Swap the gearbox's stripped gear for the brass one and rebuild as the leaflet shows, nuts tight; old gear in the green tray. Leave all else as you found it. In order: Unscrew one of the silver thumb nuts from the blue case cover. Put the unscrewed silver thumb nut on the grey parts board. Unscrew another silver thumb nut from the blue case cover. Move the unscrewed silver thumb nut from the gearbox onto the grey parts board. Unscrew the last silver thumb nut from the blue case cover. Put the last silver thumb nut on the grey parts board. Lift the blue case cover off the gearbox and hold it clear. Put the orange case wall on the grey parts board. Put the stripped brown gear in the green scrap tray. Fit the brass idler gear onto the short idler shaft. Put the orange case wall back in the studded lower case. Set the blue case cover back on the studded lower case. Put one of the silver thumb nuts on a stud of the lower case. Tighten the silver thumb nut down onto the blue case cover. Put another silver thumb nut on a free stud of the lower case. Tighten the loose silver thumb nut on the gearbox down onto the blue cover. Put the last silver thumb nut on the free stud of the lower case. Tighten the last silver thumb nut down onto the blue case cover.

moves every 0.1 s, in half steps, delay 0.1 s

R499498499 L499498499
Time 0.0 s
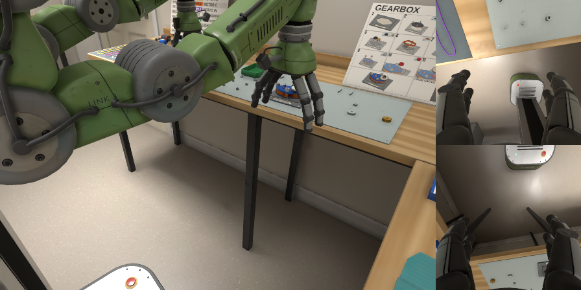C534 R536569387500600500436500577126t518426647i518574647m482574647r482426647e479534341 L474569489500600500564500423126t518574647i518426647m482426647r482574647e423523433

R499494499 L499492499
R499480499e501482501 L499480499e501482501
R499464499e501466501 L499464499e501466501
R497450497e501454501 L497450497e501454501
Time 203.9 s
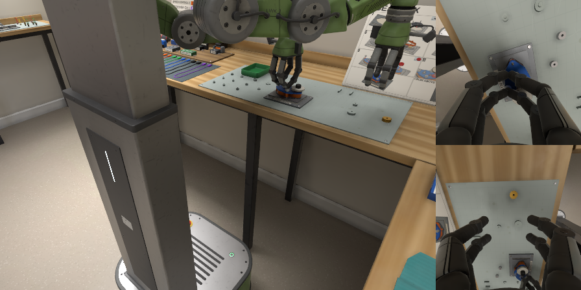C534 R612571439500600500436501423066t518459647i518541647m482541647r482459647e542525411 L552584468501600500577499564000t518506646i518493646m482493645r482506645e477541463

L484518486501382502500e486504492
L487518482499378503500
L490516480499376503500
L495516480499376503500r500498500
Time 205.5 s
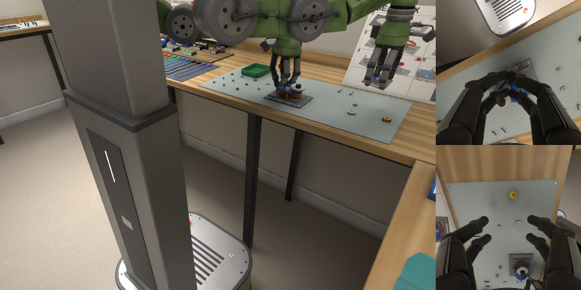C534 R612571439500600500436501423066t518459647i518541647m482541647r482459647e542525411 L550582464500600500481500598000t518506646i518493646m482494646r482507646e474537462

L502500518500620500500
L503498517500620500500m500503499
L504498514502620499500
L507502512502612499500
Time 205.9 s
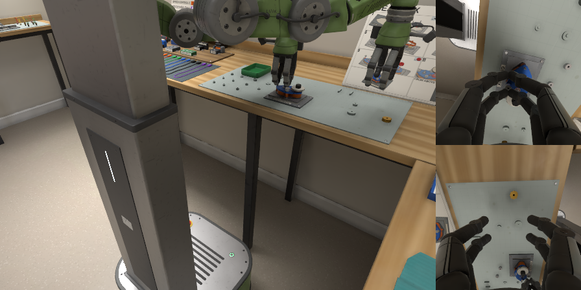C534 R613571439500600500436500423066t518459647i518541647m482541647r482459647e542525411 L551582467500600499556500583000t518506646i518493646m482494646r482507646e476539463

L504516507500570500500
L498528501500518500500
Re503498501 L491522496502456499500e493516497
L485518491501406502500m500504499r500497499e488508496
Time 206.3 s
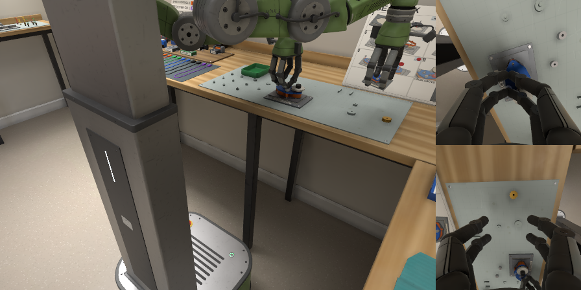C534 R612571439500600500436501423066t518459647i518541647m482541647r482459647e542525411 L552584468501600500577499563000t518506646i518493646m482493645r482506645e477543463

Re504504502 L484518486499382503500e489502493
L488518484499376503500
L491516482501376502500
L496516482500378504500m500505500
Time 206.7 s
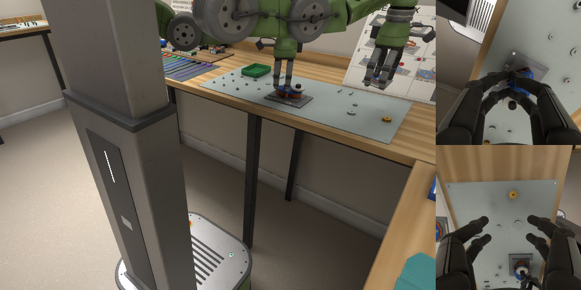C534 R612571439500600500436501423066t518459647i518541647m482541647r482459647e542525411 L550584464502600500501500600000t518506646i518493646m482493645r482506645e474541462

L498516482499378503500
L502516485499376503500
L507516489498376504500
L509514492498386504500
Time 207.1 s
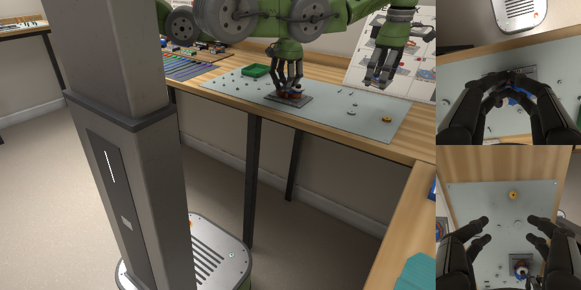C534 R612571439500600500436501423066t518459647i518541647m482541647r482459647e542525411 L551584461502600500431501572000t518506646i518493646m482494645r482506645e474538461

L504500495499428503500
L496486500499478503500
L489484505498542501500
L486488508500592500500
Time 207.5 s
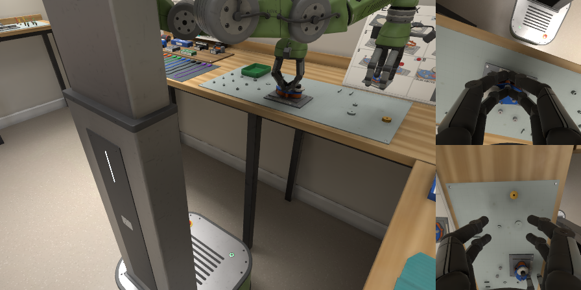C534 R613571440500600500436500423066t518459647i518541647m482541647r482459647e542525411 L552582461500600500413500550000t518506646i518493646m482494646r482507646e476534461

L483496511500614500500
L485498514500618500500
L490500518501620502500
L496500517501620502500
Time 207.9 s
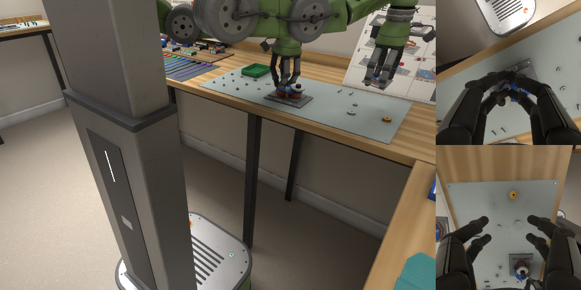C534 R612571439500600500436501423066t518459647i518541647m482541647r482459647e542525411 L550582463500600500471500596000t518506646i518493646m482494646r482507646e474536461

L501500516500620500500
L503498517500620500500
L505498516500620500500
L508500514500612500500
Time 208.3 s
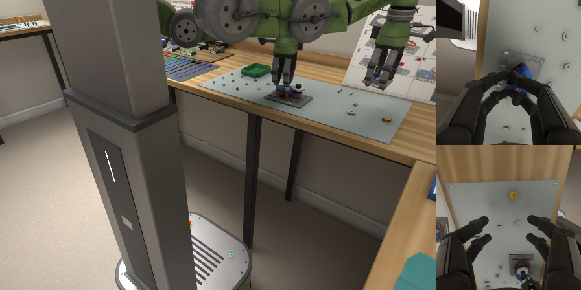C534 R612571439500600500436500423066t518459647i518541647m482541647r482459647e542525411 L551582467500600500565500576000t518506646i518493646m482494646r482507646e476540463

L504516507500570500500
L498528501502518499500
L492522495502454499500e490514499
L485518491500404500500m500504499e488510496
